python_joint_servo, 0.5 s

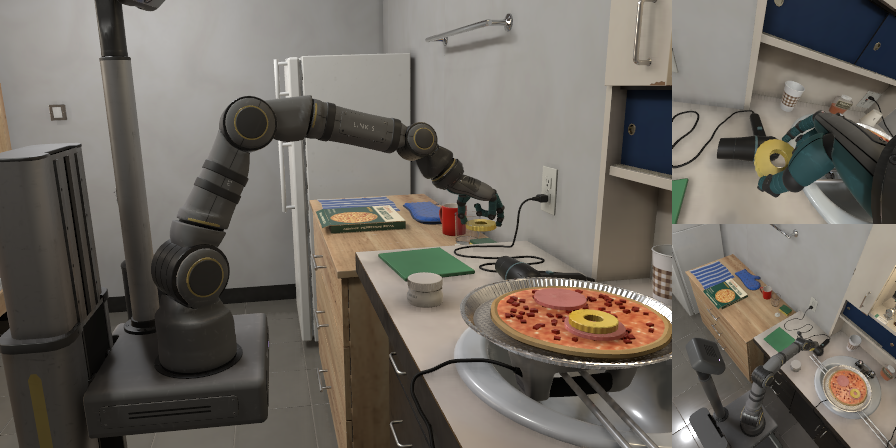R joints -35 21 -25 86 -6 33 59, 612 133 220, 23 36 -90, 85 -53 0, 37, tips 12 5 105, 13 73 105, 5 37 58. Torso joints 477. Base. Camera 214 -921 493, 10 97 -24, 99 -11 -3
arm.servo_j([-0.607, 0.366, -0.436, 1.495, -0.099, 0.574, 1.028])
arm.gripper.move(0.037)
arm.move_thumb(0.012, 0.005, 0.105)
arm.move_index(0.013, 0.073, 0.105)
arm.move_middle(0.005, 0.037, 0.058)
torso.move(0.477)
base.move(0.000, 0.000, 0.000)

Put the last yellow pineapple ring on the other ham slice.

arm.servo_j([-0.375, 0.336, -0.492, 1.531, -0.011, 0.563, 0.908])
arm.gripper.move(0.022)
arm.move_thumb(0.013, 0.008, 0.105)
arm.move_index(0.013, 0.069, 0.105)
arm.move_middle(0.005, 0.037, 0.059)
